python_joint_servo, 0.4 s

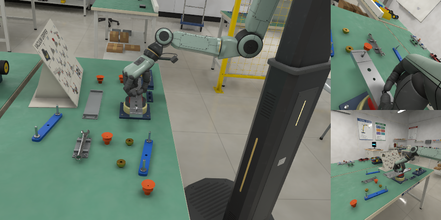R joints -54 1 92 27 -64 -45, 276 446 891, -1 5 -100, -6 100 5, 0, tips 22 42 129, 25 68 131, 8 54 78, -13 51 69. Torso joints 823. Base. Camera -645 1004 1432, 69 -54 -48, -56 -82 11
arm.servo_j([-0.947, 0.017, 1.613, 0.474, -1.112, -0.781])
arm.gripper.move(0.000)
arm.move_thumb(0.022, 0.042, 0.129)
arm.move_index(0.025, 0.068, 0.131)
arm.move_middle(0.008, 0.054, 0.078)
arm.move_ring(-0.013, 0.051, 0.069)
torso.move(0.823)
base.move(0.000, 0.000, 0.000)

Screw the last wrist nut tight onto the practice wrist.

arm.servo_j([-1.078, -0.063, 1.695, 0.111, -0.951, -0.176])
arm.move_thumb(0.023, 0.053, 0.123)
arm.move_index(0.026, 0.056, 0.124)
arm.move_middle(0.008, 0.054, 0.077)
arm.move_ring(-0.013, 0.052, 0.068)
